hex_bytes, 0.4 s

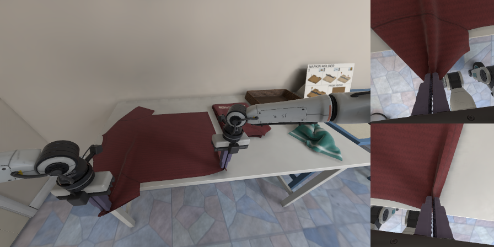R 171 497 306, 1 100 -7, 99 0 11, 4. L -275 492 143, 1 100 -7, 99 0 11, 3. Base. Head -8 40. Camera 1338, 0 64 77, 100 0 0

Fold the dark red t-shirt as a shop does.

6567FF83A80365F801FBE6537FF8327F163B7FEFB2800800800800800
